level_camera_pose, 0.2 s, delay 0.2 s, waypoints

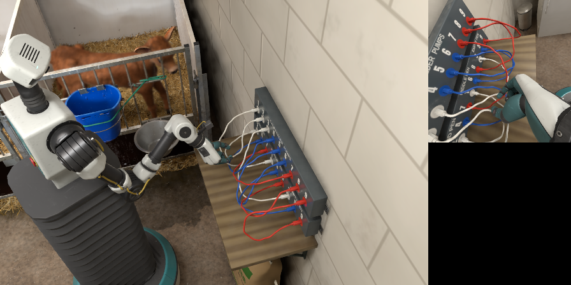R -7 1163 1003, 64 55 53, 22 53 -82, 11, tips 16 28 125, 15 65 125, 6 44 74, -10 40 66, -21 39 60. Base. Camera 1350, -4 74 67, 100 5 0
R498791501564555553522553418011t500500500i500500500m500500500r500500500l500500500 B500500500

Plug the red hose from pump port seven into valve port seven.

R498773501571550549522550417011i500501500m500500501r500500499
